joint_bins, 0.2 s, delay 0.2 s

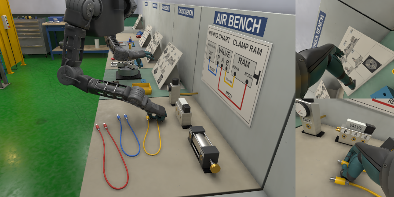R joints -13 16 -5 98 44 -51 -18, 418 -193 849, -9 31 -95, 94 33 2, 2, tips 18 34 106, 18 57 108, 6 44 71, -10 41 63. L joints -53 24 -41 132 84 92 -102, 171 260 1023, 25 65 -71, -75 -34 -57, 96, tips 15 12 123, 21 -106 124, 4 -106 125, -13 -107 122. Torso joints 536. Base. Camera 710 -1111 1445, -32 84 -44, 93 36 1

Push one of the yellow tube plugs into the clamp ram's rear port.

125 128 131 139 123 122 138 1 128 123 131 127 133 132 128 128 126 128 128 127 128 128 128 128 128 128 128 255 128 128 128 128 128 128 128 128 128 128 128 128 128 128 128 128
